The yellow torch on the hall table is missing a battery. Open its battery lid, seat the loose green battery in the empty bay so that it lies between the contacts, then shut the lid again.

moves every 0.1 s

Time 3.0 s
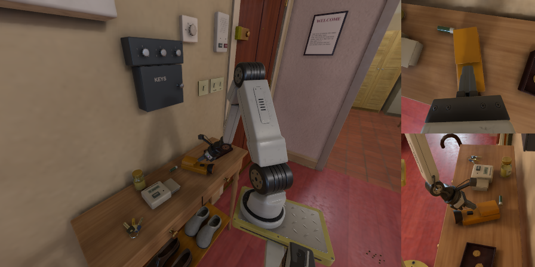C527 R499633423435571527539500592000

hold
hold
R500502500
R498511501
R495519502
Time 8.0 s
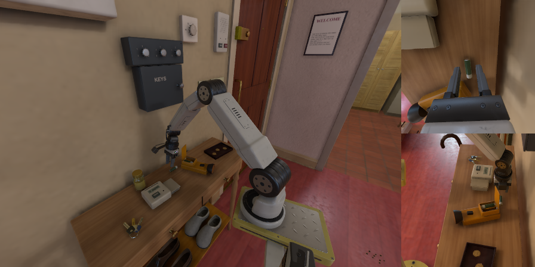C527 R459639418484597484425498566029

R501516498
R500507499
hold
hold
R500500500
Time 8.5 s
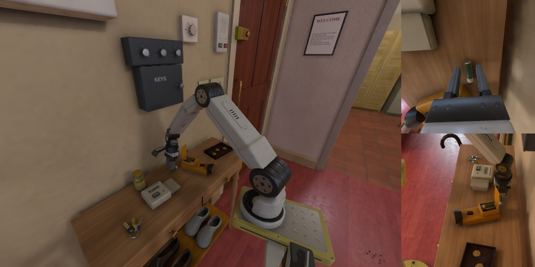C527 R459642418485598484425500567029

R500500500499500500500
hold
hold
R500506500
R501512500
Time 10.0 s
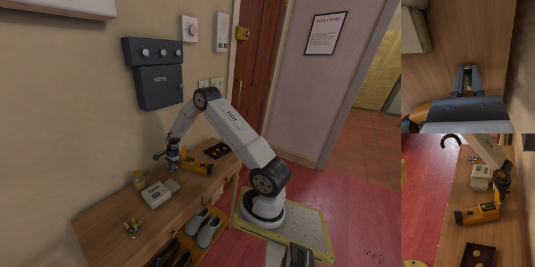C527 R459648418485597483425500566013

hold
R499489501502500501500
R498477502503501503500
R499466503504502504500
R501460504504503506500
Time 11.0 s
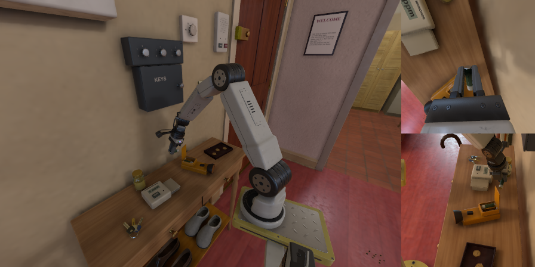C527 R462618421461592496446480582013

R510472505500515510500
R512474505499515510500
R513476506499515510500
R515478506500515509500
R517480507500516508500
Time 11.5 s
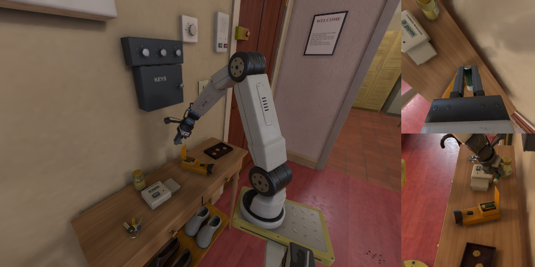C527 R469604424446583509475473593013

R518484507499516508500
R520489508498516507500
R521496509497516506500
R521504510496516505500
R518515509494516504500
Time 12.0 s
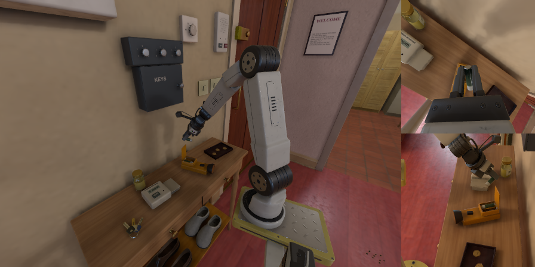C527 R480602429441578522507477597013

R514523508492516503500
R509530507491515502500
R506535506491515502500
R501539505491514501500
R498540505491512500500
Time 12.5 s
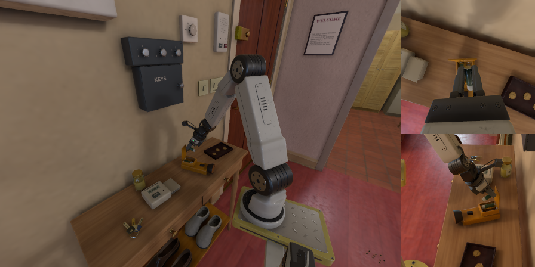C527 R483620432445580525534494594013

R497533503492508499500
R497525502495504499500
R498514501
R499506500499500500500
hold
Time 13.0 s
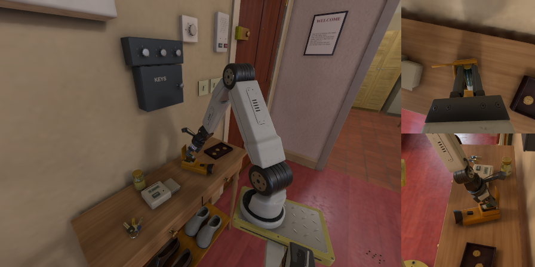C527 R482629433447582522539500592013

R500501501
hold
hold
hold
R499504500
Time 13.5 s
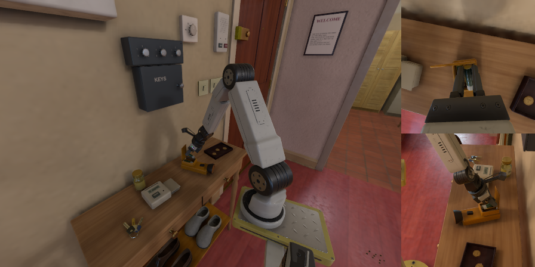C527 R482630433447582522539500592013

R498509501
R498511501
R500509500
R502507499
R503507498500500500510
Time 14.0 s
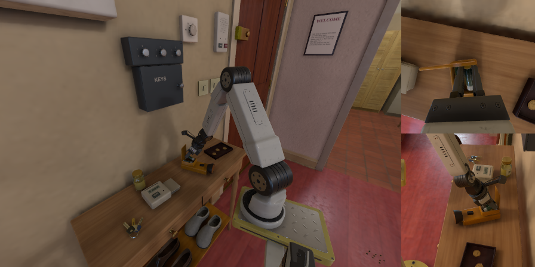C527 R482634434447581523539500592013

R502505499500500500508
hold
R500500500
R500498500
R501492501
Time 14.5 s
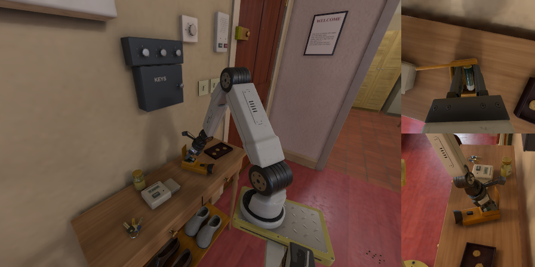C527 R482634433447582522539500592021

R503487503
R506490506
R507498508
R505505505
R503509502
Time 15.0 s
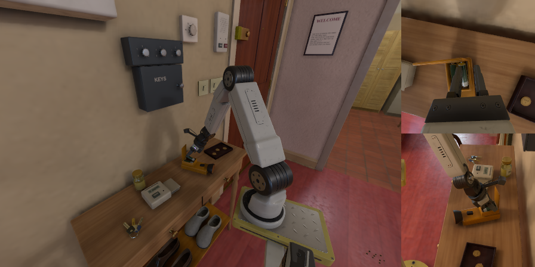C527 R485632436446581522539500592022

R502511500
R502511499
R501510499
R502512498
R502513498
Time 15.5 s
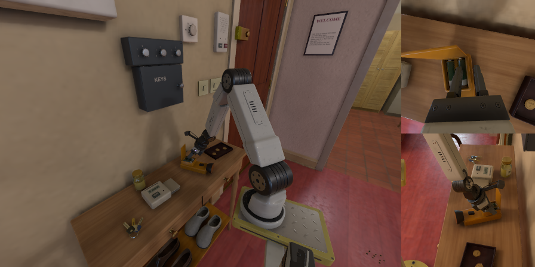C527 R485636436446581523539500592022

R503513498
R503514498
hold
hold
R501504499
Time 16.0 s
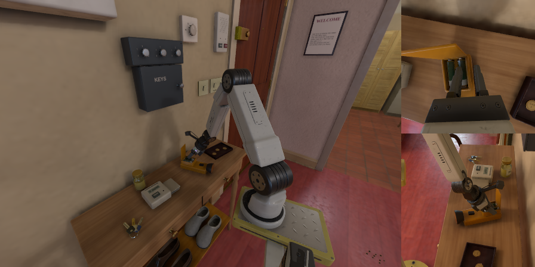C527 R485636436444580522539501592022

R499492498500500498500
R493475496502500503500
R489461494504500507486
R488459493505499509500
R489463493504499509482
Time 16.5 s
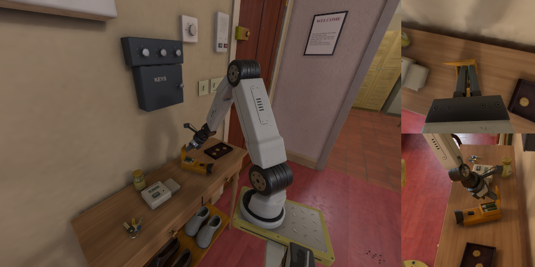C527 R481620433437573526538500592000

R492469495503500507500
R494476496502500506500
R496487498
hold
hold
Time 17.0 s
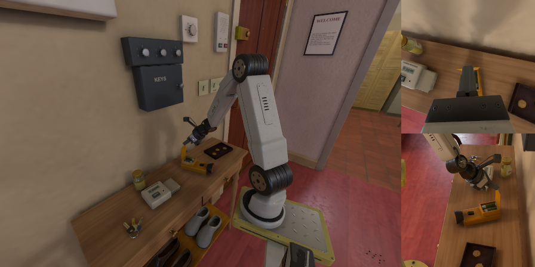C527 R479612432433568528538500592000

hold
R489501504501500502500
R480502508502500504500
R485508506502500504500
R497513502501500503500
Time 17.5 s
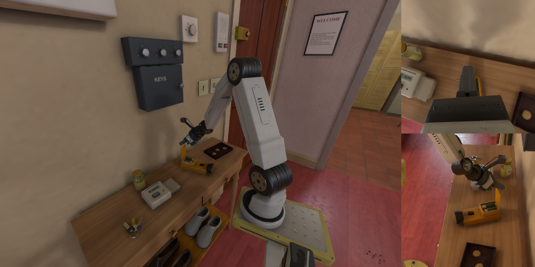C527 R473614434429565529538500592000

R510511496501500503500
R520506492501500503500
R525510490501500503500
R525516490
R524521490501500502500
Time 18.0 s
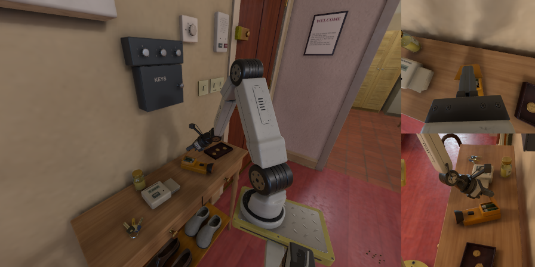C527 R484621430426561530538500592000

R522522491501500502500
R519523492
R515522494
R510519496500500500500
R506515498
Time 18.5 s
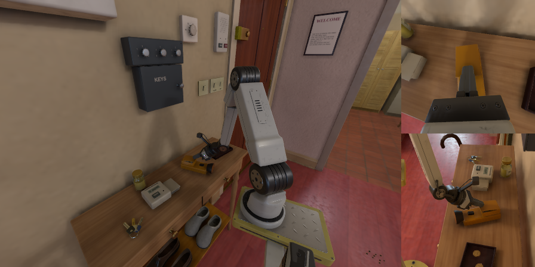C527 R492632426425559531538500592000

R503513499
R502511499
R503513498
R503514498
R502515497
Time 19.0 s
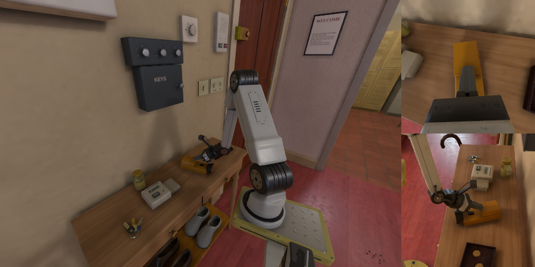C527 R493634427424556532538499593000

hold
hold
R499505497
R499495497
R502485497
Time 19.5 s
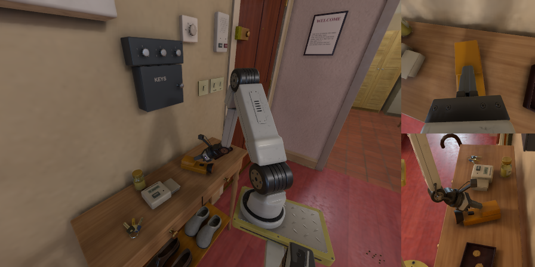C527 R493632426425558531538500592000

R507477496500500499540
R511477495500500500540
R512478495500500500540
R512479496500500500540
R511482496500500500528
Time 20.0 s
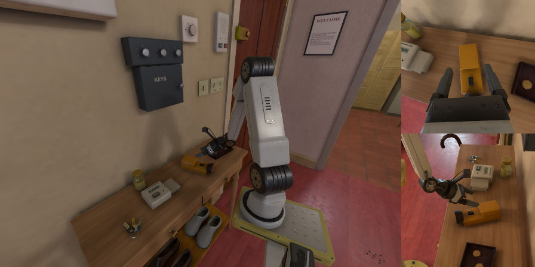C527 R499621424425559531538500592067

R507489497
hold
hold
hold
hold
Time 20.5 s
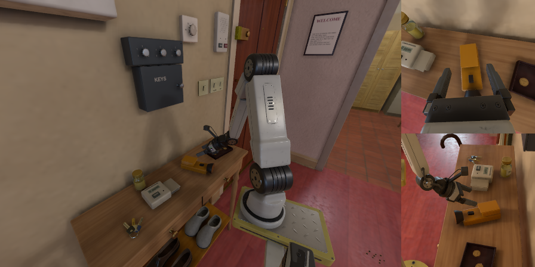C527 R500619423425559531538500592068

hold
hold
hold
hold
hold
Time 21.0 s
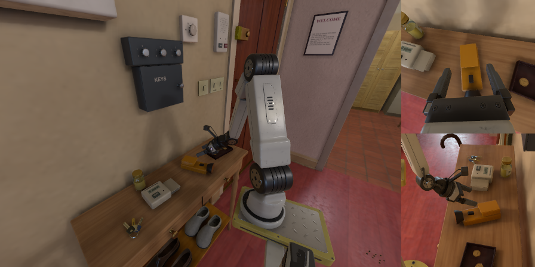C527 R500619423425559531538500592068

hold
hold
hold
hold
hold
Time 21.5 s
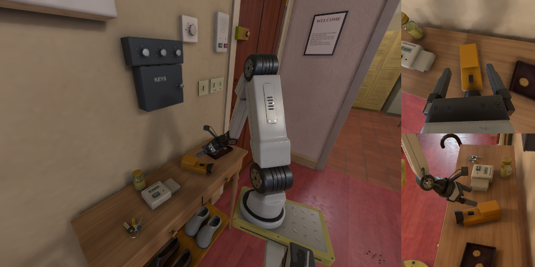C527 R500619423425559531538500592068

done
